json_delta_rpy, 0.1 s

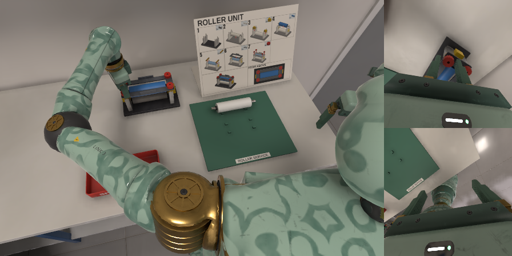R 350 -177 1068, 0 0 -100, -9 -100 0, 110. L 506 508 980, -1 0 -100, 80 61 -1, 35. Base. Camera -5 225 1584, 52 3 -85, 7 -100 0

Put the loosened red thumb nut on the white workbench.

{"left": {"position": {"x": 0.3, "y": 0.1, "z": -0.4}, "rotation": {"roll": -0.3, "pitch": 0.1, "yaw": -12.5}}}
